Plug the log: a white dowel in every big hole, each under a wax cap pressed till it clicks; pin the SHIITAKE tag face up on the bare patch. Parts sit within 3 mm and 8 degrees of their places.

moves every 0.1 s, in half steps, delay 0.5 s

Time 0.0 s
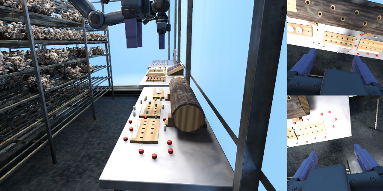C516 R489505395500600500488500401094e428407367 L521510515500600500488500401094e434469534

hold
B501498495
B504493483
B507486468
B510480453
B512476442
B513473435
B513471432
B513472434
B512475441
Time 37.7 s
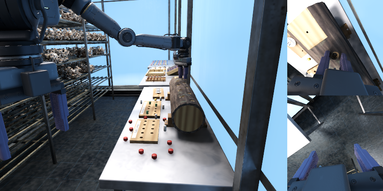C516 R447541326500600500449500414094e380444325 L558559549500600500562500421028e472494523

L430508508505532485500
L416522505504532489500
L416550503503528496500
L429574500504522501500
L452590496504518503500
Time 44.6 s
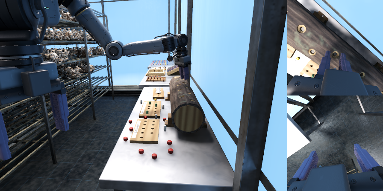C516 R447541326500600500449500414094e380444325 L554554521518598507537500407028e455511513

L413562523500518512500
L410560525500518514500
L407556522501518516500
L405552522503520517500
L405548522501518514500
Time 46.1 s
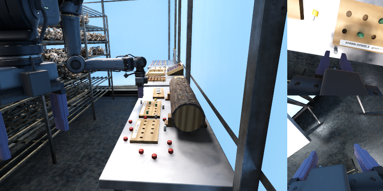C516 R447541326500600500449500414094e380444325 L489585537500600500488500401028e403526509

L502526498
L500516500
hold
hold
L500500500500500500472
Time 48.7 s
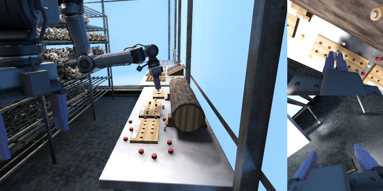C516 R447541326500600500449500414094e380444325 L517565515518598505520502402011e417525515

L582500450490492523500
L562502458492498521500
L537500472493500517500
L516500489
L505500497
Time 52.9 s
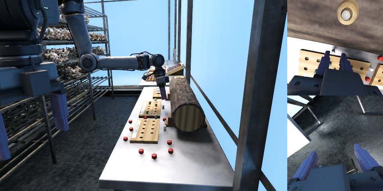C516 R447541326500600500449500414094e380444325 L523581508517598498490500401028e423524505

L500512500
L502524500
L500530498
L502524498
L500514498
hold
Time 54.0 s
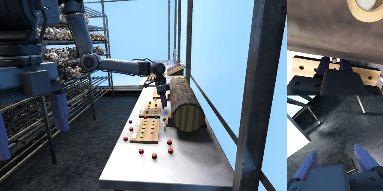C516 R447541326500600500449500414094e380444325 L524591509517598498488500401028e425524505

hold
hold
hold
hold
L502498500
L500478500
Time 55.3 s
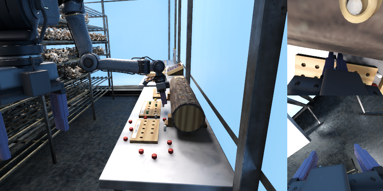C516 R447541326500600500449500414094e380444325 L524586508518598498488500401010e424524505

L559442433501482496500
L566460437501482504500
L559474452501486508500
L542486467501492508500
L521494483499496506500
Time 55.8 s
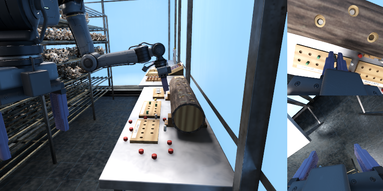C516 R447541326500600500449500414094e380444325 L526563495521598499500499400010e427524509

L507498495
hold
hold
hold
hold
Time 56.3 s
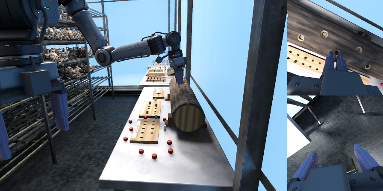C516 R447541326500600500449500414094e380444325 L541552480518598503513501401010e447516505

L502514498
L503528496
L501528496
L500520500
L500516502
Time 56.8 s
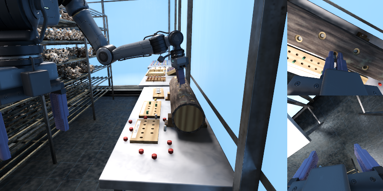C516 R447541326500600500449500414094e380444325 L542552479517599502514500401010e448515504

L500518500
hold
L500502500
hold
hold
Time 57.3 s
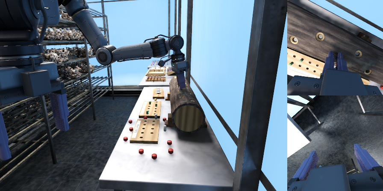C516 R447541326500600500449500414094e380443325 L542558479517599503514500401011e448515503

L500500500500500500510
hold
hold
hold
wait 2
L498490498500500500507
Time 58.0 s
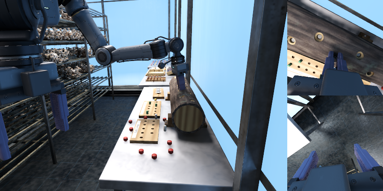C516 R447541326500600500449500414094e380444325 L542559479517599502514500401011e447516502

L496474497
L480474498
L448496495500498500500
L422522492499498504500
L412540490497500508500
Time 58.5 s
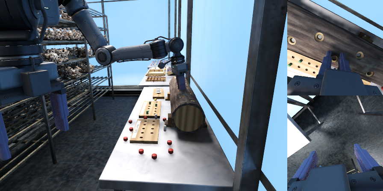C516 R447541326500600500449500414094e380444325 L542559479517599502514500401027e447516502

L421554490496502511500
L431572490497502516500
L441582489499502518500
L447584489499500516500
L457574490500500510500
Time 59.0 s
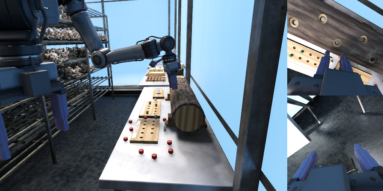C516 R447541326500600500449500414094e380444325 L529558478515599502515500401028e440519506

L469554492501500506500
L482532497
L494512499500498500500
L498502500
hold
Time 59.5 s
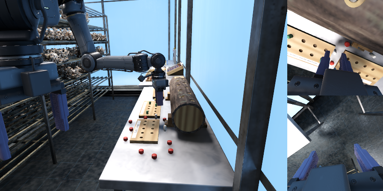C516 R447541326500600500449500414094e380444325 L512579475502600500514500401028e427523504

hold
L502514500
L502528498
L500530498
L500526498
L500516500
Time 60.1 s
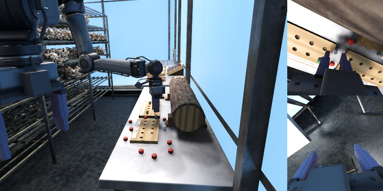C516 R447541326500600500450500414094e380444325 L509585474500600500514500401028e424524502

hold
hold
L500500500500502500472
hold
L500500500500500500500
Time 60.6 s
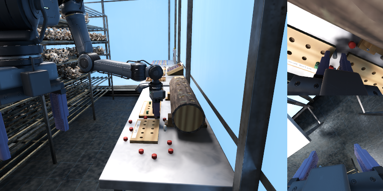C516 R447541326500600500449500414094e380444325 L509591474500600500514500401028e424524500

hold
hold
hold
L500496500
L500478500
L505458497
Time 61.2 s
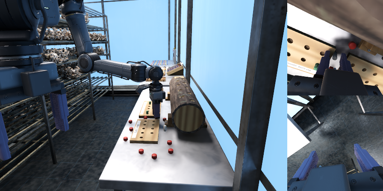C516 R447541326500600500449500414094e380444325 L509592473500600500514500401027e424524500

L517438483
L533424465500498500500
L543418455498496498500
L543416451498496498500
L542416449500496498500
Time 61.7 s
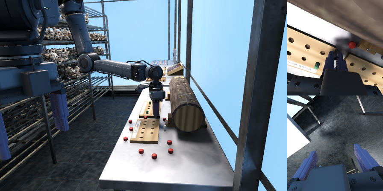C516 R447541326500600500449500414094e380444325 L509590473500600500514500401010e424524501

L546420445501496496500
L560438450
L571456456500502502500
L565468467499506504500
L548478480499506504500
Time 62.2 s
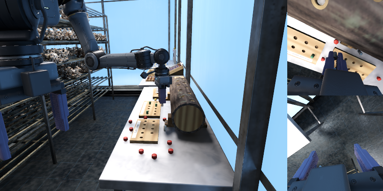C516 R447541326500600500449500414094e380444325 L517569464502600500516500401010e435521500

L521492494500504502500
L506498499
hold
L500500500
L500502500
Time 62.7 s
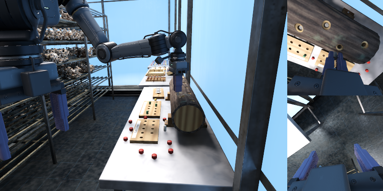C516 R447541326500600500449500414094e380444325 L533554452501600500516500401010e453510490

L500514498500500502500
L502526498
L502524498
L500520500
L498516500
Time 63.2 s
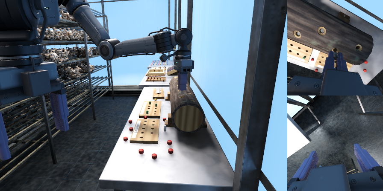C516 R447541326500600500449500414094e380444325 L536552451500600500514500401010e456508488

L500514500
L500508500
hold
hold
L500500500500500500510
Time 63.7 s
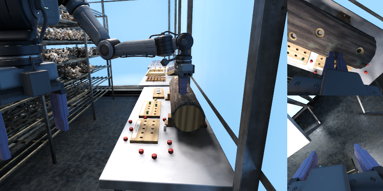C516 R447541326500600500449500414094e380444325 L537558451499600500514500401010e455507487

hold
hold
hold
L500496500500500500508
L500482500
L498468500500502498500
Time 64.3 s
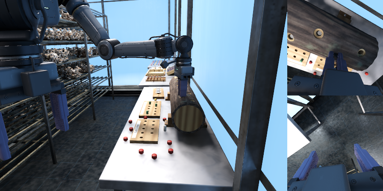C516 R447541326500600500449500414094e380444325 L537559451500600500514500401010e455508487

L487470494502506490500
L472484485503512484500
L457502480502518480500
L447516476500520478500
L437536477498520477500
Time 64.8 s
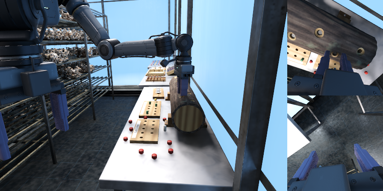C516 R447541326500600500449500414094e380444325 L537557451500600500514500401028e455508487

L437554477498518479500
L447570478497514483500
L463578481499510486500e448518509
L485586483500506488500
L502584486500504490500
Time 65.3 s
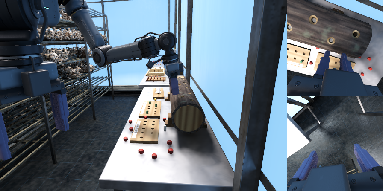C516 R447541326500600500449500414094e380444325 L526556446517598500499500400028e445515494

L512566490499502492500
L513544494
L509520495500500498500
L504504499
hold
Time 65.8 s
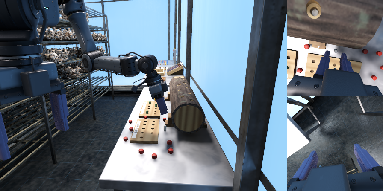C516 R447541326500600500449500414094e380443325 L516577440531595496489500401028e430522499

hold
L500512500
L502524500
L500526500
L500522500
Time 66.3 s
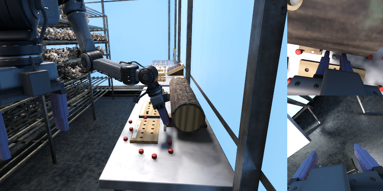C516 R447541326500600500450500414094e380443325 L518585439534594496488500401028e430522495

L500514500500502500500
hold
L500500500
L500500500500500500472
hold
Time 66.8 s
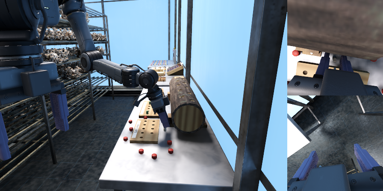C516 R447541326500600500449500414094e380443325 L519590439534594496488500401028e429521494

hold
hold
hold
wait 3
L500498500
L500482500
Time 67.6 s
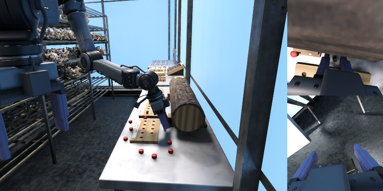C516 R447541326500600500449500414094e380443325 L519591439534594496487500401020e429521494

L498462500
L490440500498498500500
L484424501498498502500
L489414502497496504500
L504410499497494504500
L529412495500490502500
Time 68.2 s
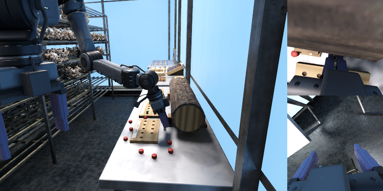C516 R447541326500600500449500414094e380443325 L519589439534594496488500401011e429521494

L550418493502488500500
L567428492502486500500
L574442493502484500500
L583468490502482498500
L585490491502480498500
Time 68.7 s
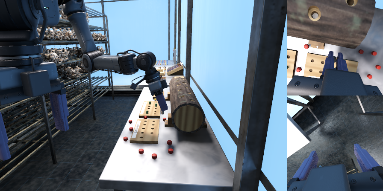C516 R447541326500600500449500414094e380443325 L517568439533594495491498400011e431522500

L568500492500484498500
L546502494500490498500
L521504498500494498500
L506502499
hold
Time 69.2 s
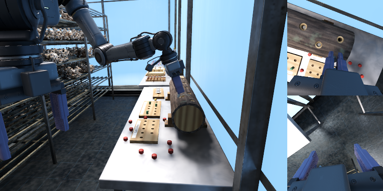C516 R447541326500600500449500414094e380443325 L535551437533594501505500400011e449513492

hold
L500514498
L501526496
L500526498
L500518498500500498500
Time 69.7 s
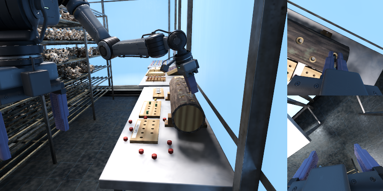C516 R447541326500600500449500414094e380443325 L546552436534594505514500401011e456506485

L500514500
L500514500
L498510500
L500502500
hold
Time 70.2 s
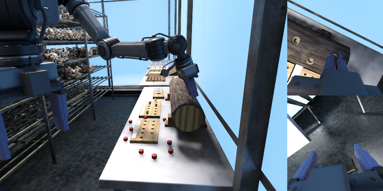C516 R447541326500600500449500414094e380443325 L546556435534594505514500401011e455507484

hold
L500498500500500500510
hold
hold
hold
hold
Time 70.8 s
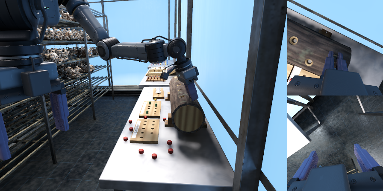C516 R447541326500600500449500414094e380443325 L546558436535594505514500401011e454507484

hold
L500498498500500500513
L499482496500502500500
L492466490500504500500
L475476467502514502500
L456496441504526503500
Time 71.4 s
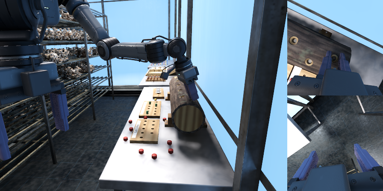C516 R447541326500600500449500414094e380443325 L546558436535594505514500401021e454507484

L441508422504530503500
L435518417502530502500
L441538422500528500500
L449562430500524500500
L462580440500522500500
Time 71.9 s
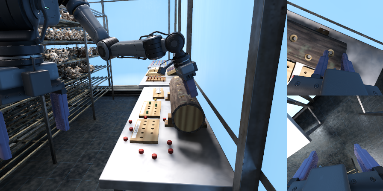C516 R447541326500600500450500414094e380443325 L542553430534594503506501400034e455507484

L469588446498520500500
L470590450496520499500
L468584450496520499500
L475566459496516499500
L483544471498510500500
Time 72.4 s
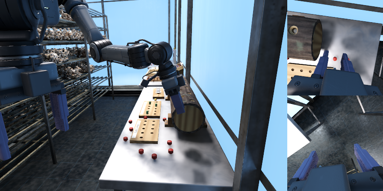C516 R447541326500600500449500414094e380443325 L527564410533594496480503402034e447509477

L493522484
L497506495
L500500500
hold
hold
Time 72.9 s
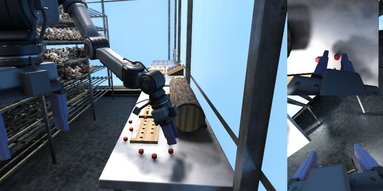C516 R447541326500600500449500414094e380443325 L519586397532594488464501407034e444505467

hold
hold
L502510500500502500500
L502520500
L500522500
L500520498
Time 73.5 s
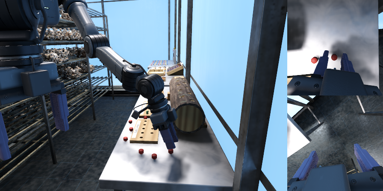C516 R447541326500600500449500414094e380443325 L518587396532594488463501407034e445503465

hold
L500502500
hold
L498502502500500502466
hold
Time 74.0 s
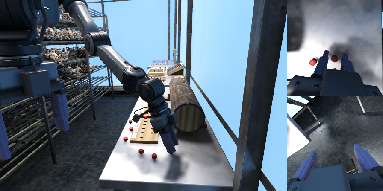C516 R447541326500600500449500414094e380443325 L519591396532594488462501407034e446501463

hold
hold
hold
hold
L500496500
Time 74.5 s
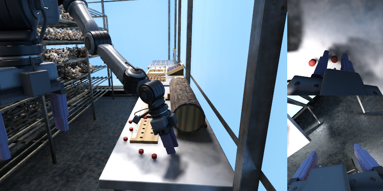C516 R447541326500600500449500414094e380443325 L519592396531594487462500407034e447500462

L502478500
L506458503
L517442521500496500500
L533430540500492500500
L544422550502490500500
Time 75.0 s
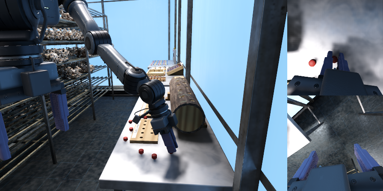C516 R447541326500600500449500414094e380443325 L519592396531594487462500407016e447499462

L545418553502488502500
L543416554500488502500
L541416554500488502500
L542422560502486502500
L547430567500486500500
